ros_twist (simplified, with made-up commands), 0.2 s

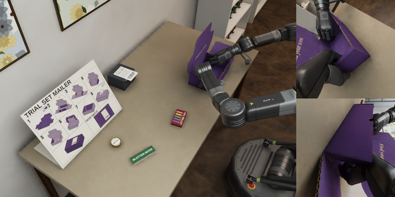R 583 -108 22, 78 -6 -62, 8 100 0, 0, tips 15 36 123, 20 48 125, 5 49 123, -12 48 121, -27 48 109. L 545 112 23, 24 4 -97, -3 100 3, 4, tips 15 -39 122, 21 -58 123, 5 -58 124, -12 -58 121, -27 -59 109. Base. Camera 170 1196 1089, 38 -57 -73, -83 -55 0

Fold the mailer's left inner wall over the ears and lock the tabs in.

right_twist: {linear: {x: 0.000, y: 0.000, z: 0.000}, angular: {x: 0.00, y: 0.00, z: 0.00}}
right_gripper: {position: 0.000}
right_thumb: {thumb_x: 0.000, thumb_y: 0.000, thumb_z: 0.000}
right_index: {index_x: 0.000, index_y: 0.000, index_z: 0.000}
right_middle: {middle_x: 0.000, middle_y: 0.000, middle_z: 0.000}
right_ring: {ring_x: 0.000, ring_y: 0.000, ring_z: 0.000}
right_little: {little_x: 0.000, little_y: 0.000, little_z: 0.000}
left_twist: {linear: {x: 0.004, y: -0.003, z: 0.001}, angular: {x: 0.16, y: -0.32, z: 0.03}}
left_gripper: {position: 0.000}
left_thumb: {thumb_x: -0.010, thumb_y: 0.100, thumb_z: 0.040}
left_index: {index_x: 0.008, index_y: -0.045, index_z: 0.015}
left_middle: {middle_x: 0.002, middle_y: -0.034, middle_z: 0.013}
left_ring: {ring_x: 0.004, ring_y: -0.011, ring_z: 0.004}
left_little: {little_x: 0.000, little_y: 0.000, little_z: 0.000}
cmd_vel: {linear: {x: 0.000, y: 0.000}, angular: {z: 0.00}}
